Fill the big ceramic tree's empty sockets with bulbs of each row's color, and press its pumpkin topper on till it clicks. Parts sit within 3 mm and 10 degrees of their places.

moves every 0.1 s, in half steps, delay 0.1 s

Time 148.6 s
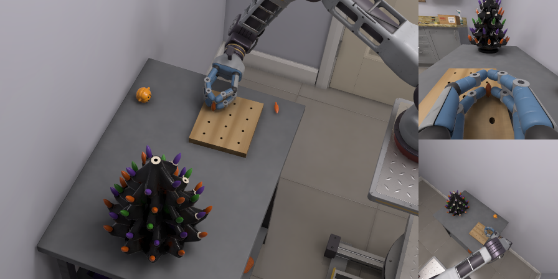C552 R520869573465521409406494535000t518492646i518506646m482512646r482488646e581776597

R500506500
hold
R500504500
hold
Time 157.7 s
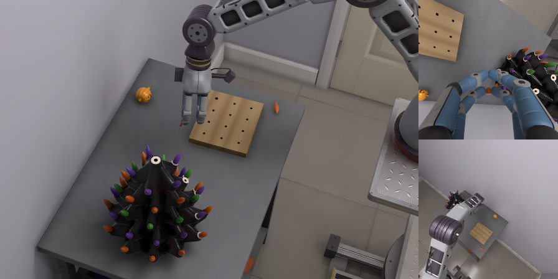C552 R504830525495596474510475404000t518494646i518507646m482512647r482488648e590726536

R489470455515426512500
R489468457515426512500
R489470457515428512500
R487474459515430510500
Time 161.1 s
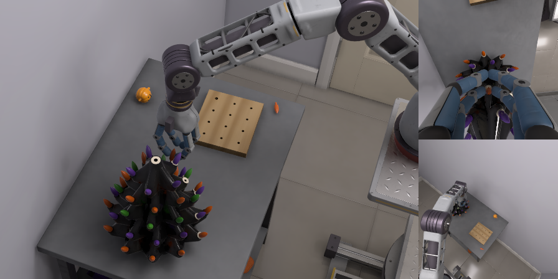C552 R494827499497600492590499456000t518494646i518507646m482512647r482488648e584732519

R498506496
R500506496
R500506496
R498506496
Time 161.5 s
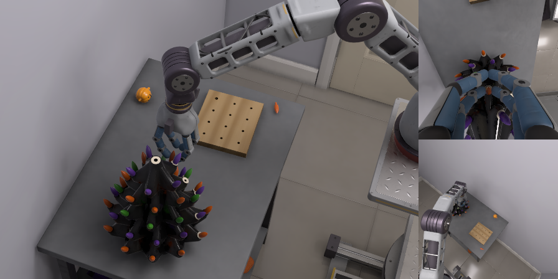C552 R494828498497600492590499456000t518494646i518507646m482512647r482488648e583733518

R498504498
R500504498
R500504498
R500504498
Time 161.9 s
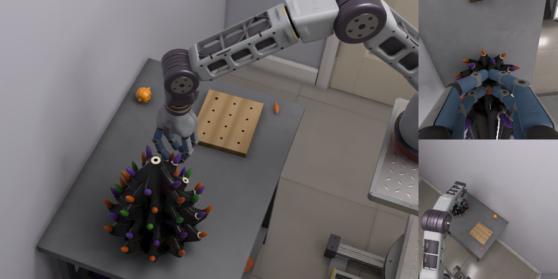C552 R494829498497600492590499456000t518494646i518507646m482512647r482488648e583733518

R498504498
R500506498
R500500500
hold
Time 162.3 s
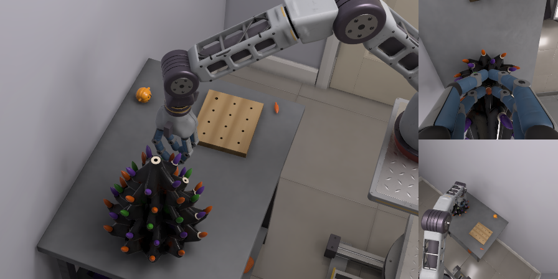C552 R494829498497600492590499456000t518494646i518507646m482512647r482488647e583734518

hold
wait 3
Rr500508497
Rt500497500i500501499m500496498r500504498
Rt500491500i500508500m500503499r500497499
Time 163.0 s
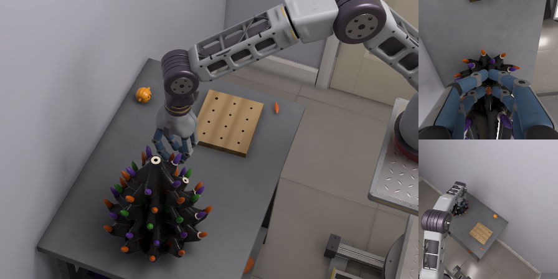C552 R494829498497600492590499456000t518494646i518507646m482512647r482488647e583733518

Rt500487501i500512501m500507500r500493499
Ri500511501m500507500r500493500
hold
hold
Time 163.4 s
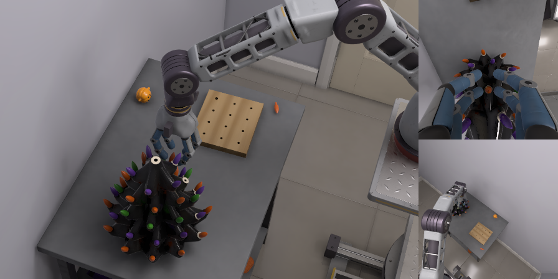C552 R494829498497600492590499456021t518481647i518518646m482519647r482481647e583734518

Rr500499500
R502498502
R503490506
R505478511
R510468519500504500500
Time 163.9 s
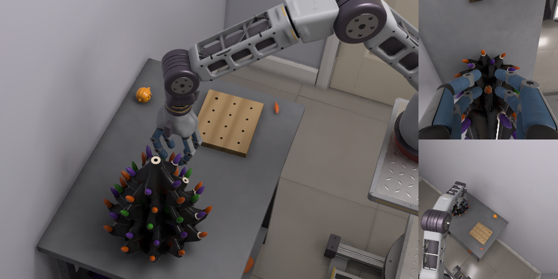C552 R494829498497600492590499456024t518480647i518520646m482520647r482480647e583733518

R519466528500510500500
R531482541500526498500
R540504550500542496500
R551526559499558492500
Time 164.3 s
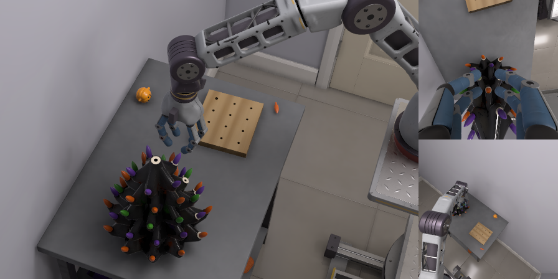C552 R497823504496600492586499449024t518480647i518520646m482520647r482480647e588728521

R562538563499568492500
R566544569499572492500
R568542569499574492500
R568542571499574492500
